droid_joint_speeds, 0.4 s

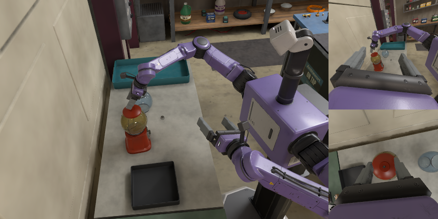R joints 131 60 54 90 66 79 21, 628 -402 325, 49 -13 -86, -27 -96 -1, 60. L joints 147 68 59 118 21 -48 101, 413 78 558, 7 -99 -7, -92 -4 -38, 94. Torso joints 841. Base. Camera 735 632 1222, -19 -70 -69, -95 32 -6

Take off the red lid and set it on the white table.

[-0.07, 0.01, -0.02, 0.01, -0.02, -0.07, 0.05, 0.36, 0.00, 0.00, 0.00, 0.00, 0.00, 0.00, 0.00, 0.00, 0.000, 0.000, 0.000, 0.000]
